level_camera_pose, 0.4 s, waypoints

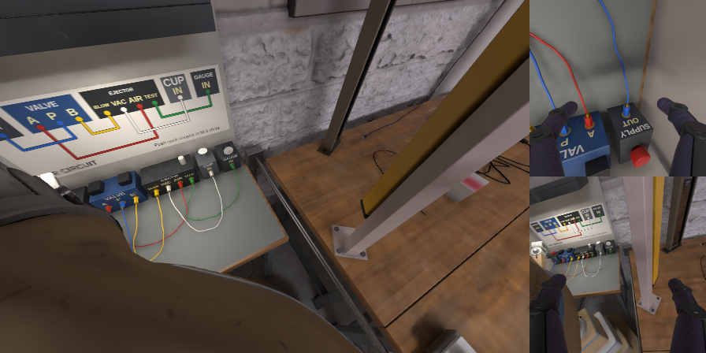R 331 127 12, -49 44 76, 87 27 41, 126, tips 0 -74 146, 0 74 147. L -617 554 242, -40 92 3, -82 -34 -46, 102, tips 0 59 146, 0 -60 147. Base. Head 27 51. Camera 671, 0 78 63, 100 0 0
R583532253451544576587527541126t500500500i500500500 L346638311460592503418466454102t500500500i500500500 B500500500 E500500

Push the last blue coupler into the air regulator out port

L363633302456587520418470452126t500516500i500487500
